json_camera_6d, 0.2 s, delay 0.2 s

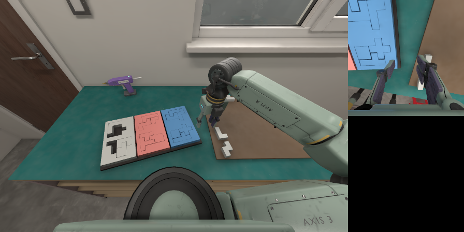R 143 31 523, -1 63 78, 97 -17 15, 53. Base. Head 0 50. Camera 516, 0 -64 -77
{"arm": {"position": [0.143, 0.031, 0.523], "rotation": [-0.230, -0.759, 0.609, 0.973, -0.174, 0.151], "gripper": 0.053}, "base": [0.000, 0.000, 0.000], "head": [0.001, 0.875]}

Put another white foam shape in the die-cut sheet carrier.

{"arm": {"position": [0.221, 0.093, 0.487], "rotation": [-0.198, -0.759, 0.620, 0.980, -0.150, 0.130], "gripper": 0.053}, "base": [0.000, 0.000, 0.000], "head": [0.003, 0.873]}
